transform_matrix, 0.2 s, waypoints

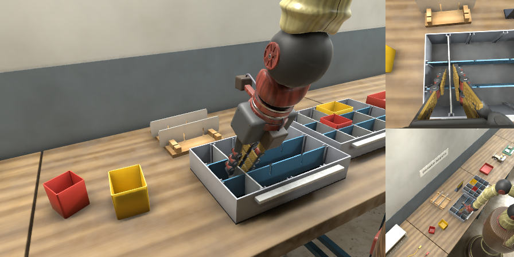R 472 -8 57, 45 -8 -89, -17 -98 0, 18. Camera 142 322 369, 75 -50 -43, -57 -82 -5
matrix: 0.875 -0.174 0.452 0.472 -0.156 -0.985 -0.078 -0.008 0.459 -0.002 -0.889 0.057; gripper: 0.018

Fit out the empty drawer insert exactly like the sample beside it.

matrix: 0.875 -0.175 0.452 0.472 -0.156 -0.985 -0.078 -0.008 0.459 -0.003 -0.888 0.083
